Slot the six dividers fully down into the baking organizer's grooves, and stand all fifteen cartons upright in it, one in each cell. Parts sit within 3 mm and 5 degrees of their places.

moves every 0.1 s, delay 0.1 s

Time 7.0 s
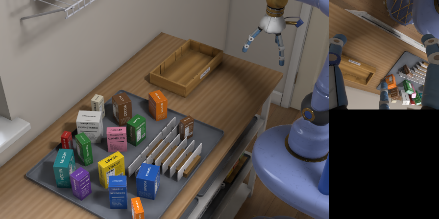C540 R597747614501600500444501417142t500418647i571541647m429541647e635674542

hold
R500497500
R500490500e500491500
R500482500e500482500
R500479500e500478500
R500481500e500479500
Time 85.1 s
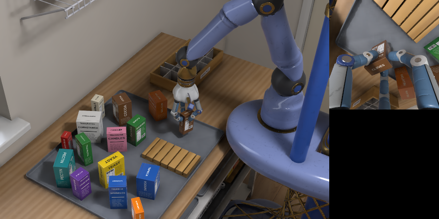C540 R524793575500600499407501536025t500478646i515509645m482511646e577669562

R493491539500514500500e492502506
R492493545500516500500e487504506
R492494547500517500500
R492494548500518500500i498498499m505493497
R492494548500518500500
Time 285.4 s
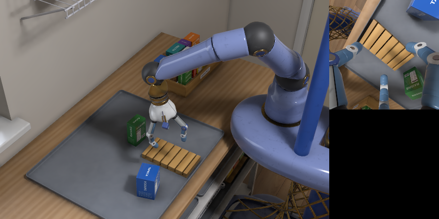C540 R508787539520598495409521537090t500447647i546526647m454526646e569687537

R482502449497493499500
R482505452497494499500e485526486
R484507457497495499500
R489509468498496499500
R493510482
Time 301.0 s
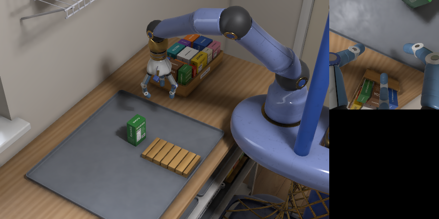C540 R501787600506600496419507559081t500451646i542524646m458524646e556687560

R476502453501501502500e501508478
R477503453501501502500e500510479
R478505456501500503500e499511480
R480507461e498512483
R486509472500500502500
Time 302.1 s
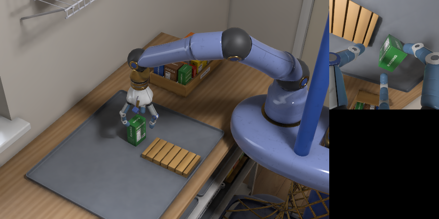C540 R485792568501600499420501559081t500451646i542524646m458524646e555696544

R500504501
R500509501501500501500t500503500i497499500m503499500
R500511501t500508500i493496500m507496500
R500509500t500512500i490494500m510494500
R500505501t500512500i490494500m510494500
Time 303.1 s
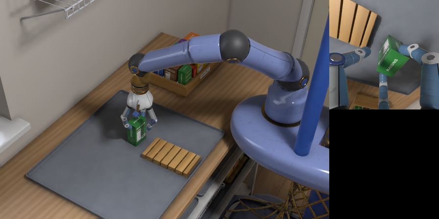C540 R485797569500600500420500559061t500464645i536518646m464518646e554698543

R500493500t500501500
R500486500
R501482500i490498498
R501481501
R500488501
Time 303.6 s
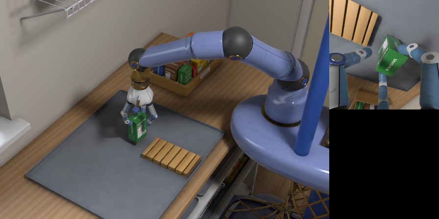C540 R485792568500600500419500559059t500466645i535516646m464517646e556695544

hold
R500499500
hold
hold
hold
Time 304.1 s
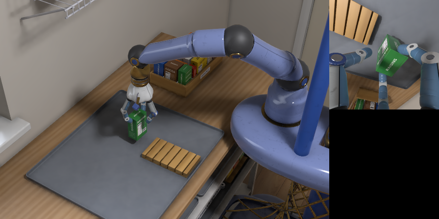C540 R485789569500600500420500559059t500466645i535516646m464517646e557694544

R500500500
hold
R501495502
R502486505500499500500
R506479513500495500500e507489506
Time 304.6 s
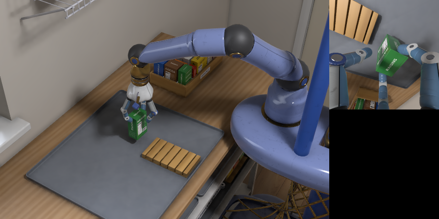C540 R485788569500600500420500559059t500466645i535516646m464517646e557694544

R512476526500490500500e509484512
R517476537500487500500e511480519
R520479543499485500500e511480523
R522483546500483500500
R522486547500482500500
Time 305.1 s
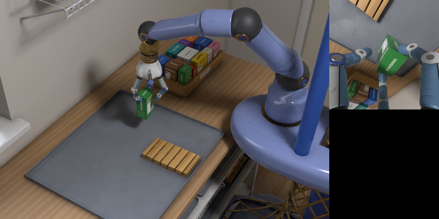C540 R493775586499600499408500540059t500466645i535516646m464517646e562685553

R522488548500482499500
R522490549500482499500
R522491548501482500500e505492523
R522490548501483500500e505494521
R522490548500483500500e504495523
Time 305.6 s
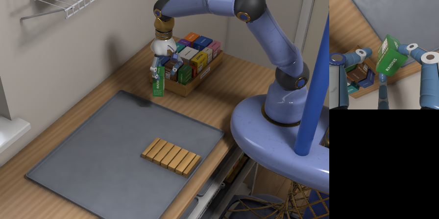C540 R505770613500600499400500506059t500466645i535516646m464517646e566677567

R522490548500482500500e503496524
R522490548501482500500
R522490548501482500500
R521491548500482500500
R522490549500483501500
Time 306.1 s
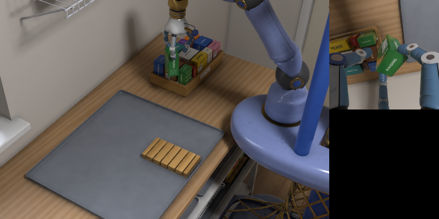C540 R516765637500600498403500476059t500466645i535516646m464517646e568676581

R522490548501483501500e499504525
R522490547501482500500e497506525
R521491548501482500500e497507528
R522491549501482501500e499508530
R522494548501482501500
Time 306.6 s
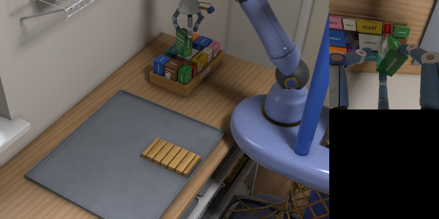C540 R529759666500600497418499442059t500466645i535516646m464517646e568678596

R522497548502482501500
R521503546502483501500
R519512542500485500500
R514518532499489500500
R507520518500494500500
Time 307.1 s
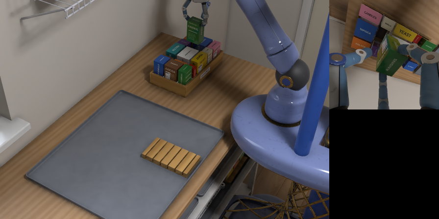C540 R541762691500600496440497420059t500466645i535516646m464517646e568686615

R503515506
R501507500501499500500
hold
hold
hold
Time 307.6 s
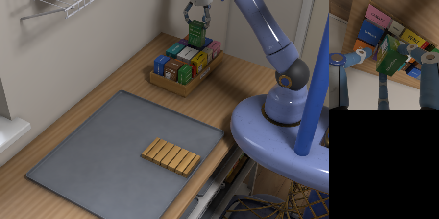C540 R542767694500600497444497417059t500466645i535516646m464517646e568689620

hold
R500499500
hold
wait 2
R500507499e496503499
R500515499e494505500
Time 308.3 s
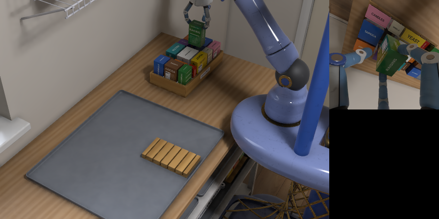C540 R542767694500600497444498417059t500466645i535516646m464517646e568689619

R500523500
R500528500
R500525500
R500518500
R501509500
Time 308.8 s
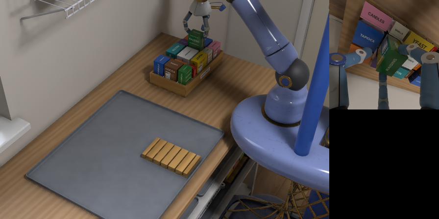C540 R542779693500600497444497417059t500466645i535516646m464517646e565692621

hold
R500499500
hold
hold
hold
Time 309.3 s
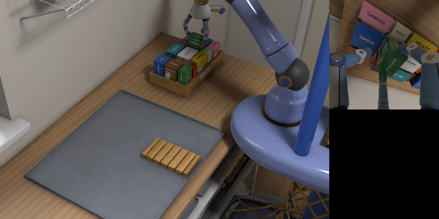C540 R542782694500600497444497417059t500466645i535516646m464517646e565693621

hold
hold
hold
R500504500
R500510500500499500500
R500513500
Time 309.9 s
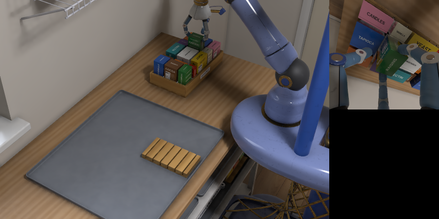C540 R542783693500600497444497417059t500466645i535516646m464517646e565693621

R500514500
R501514501t500496501i495501499m506500499
R502513502t500488502i503505501m498505501
R501508501t500484502i508509501m492508501
Ri508508501m491508501
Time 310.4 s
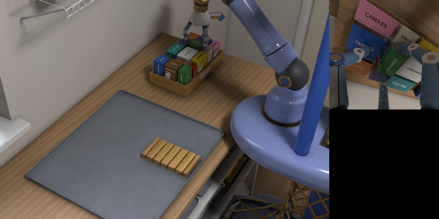C540 R542791694500600497444497417068t500458646i538520647m463520646e563696623

Rm493505500
Rm497502500
hold
hold
R500489500
R501477499e502492493
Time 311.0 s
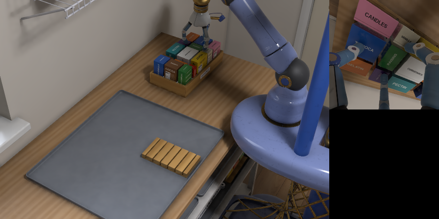C540 R542791694500600497444497417086t500449647i544526647m455526647e563696623

R504468492
R509465484
R518472471500500500500
R525483460
R527488453500500499500
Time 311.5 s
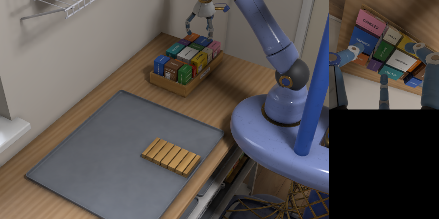C540 R546776687500600498444498417086t500449647i544526647m455526647e569685614

R527490453e527470462
R527491456500500499500e530474465
R525492459500500499500
R519494468
R512496479
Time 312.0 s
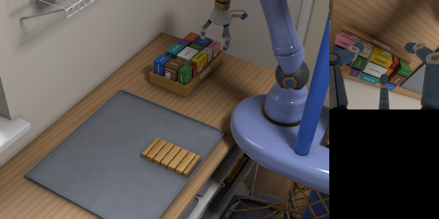C540 R561770663500600500444500417086t500449647i544526647m455526647e585669595

R506498490
hold
hold
hold
hold
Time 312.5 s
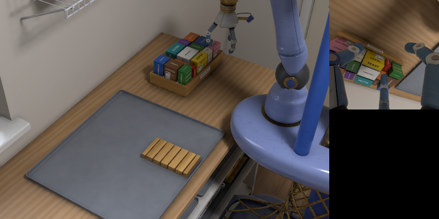C540 R564769658500600500444500417086t500449647i544526647m455526647e591667591

hold
hold
hold
hold
hold
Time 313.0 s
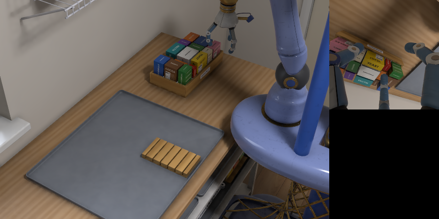C540 R564769658501600499444500417086t500449647i544526647m455526647e591667592

hold
hold
hold
hold
hold
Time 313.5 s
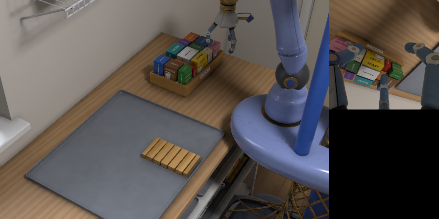C540 R564769658501600499444500417086t500449647i544526647m455526647e591667592

done
